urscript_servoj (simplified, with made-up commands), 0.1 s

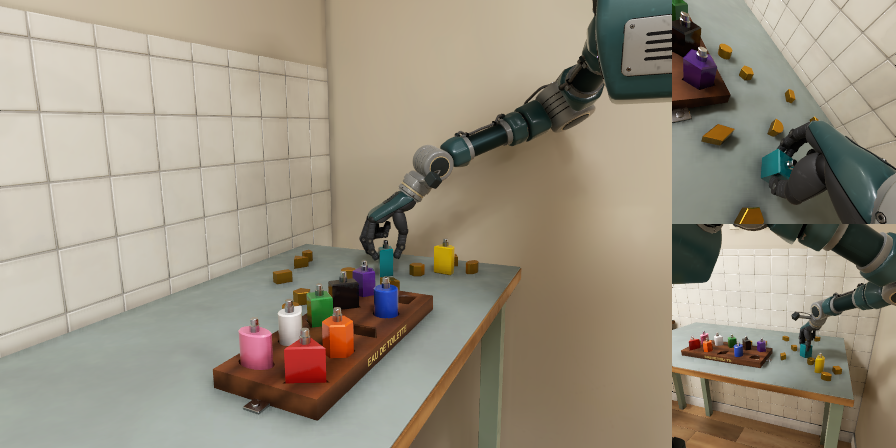R joints 42 62 -72 100 52 -34 17, 512 -218 52, 1 0 -100, 87 50 0, 33, tips 15 22 124, 24 70 126, 6 71 125, -10 40 66, -21 39 60. Torso joints 845. Base. Camera 84 750 316, 49 -85 -18, -87 -49 -3
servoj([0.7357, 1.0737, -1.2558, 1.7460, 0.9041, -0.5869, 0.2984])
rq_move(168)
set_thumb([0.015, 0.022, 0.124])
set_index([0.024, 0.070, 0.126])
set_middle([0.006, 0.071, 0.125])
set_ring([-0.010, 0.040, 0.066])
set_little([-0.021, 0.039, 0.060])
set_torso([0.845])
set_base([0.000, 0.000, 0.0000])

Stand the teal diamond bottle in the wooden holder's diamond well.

servoj([0.7283, 1.0697, -1.2564, 1.7382, 0.8960, -0.5787, 0.3003])
rq_move(223)
set_thumb([0.015, 0.029, 0.124])
set_index([0.024, 0.061, 0.126])
set_middle([0.006, 0.059, 0.125])
